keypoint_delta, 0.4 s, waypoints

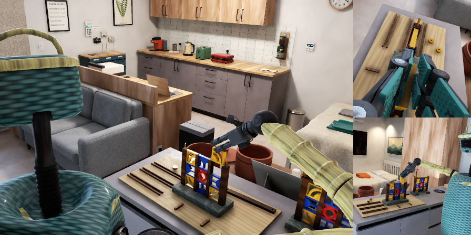R 183 523 1076, -57 64 52, 68 1 74, 11. Base. Camera 821, 1 36 93, 100 -4 0

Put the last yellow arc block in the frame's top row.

R499511498509499510495499494 B500500500
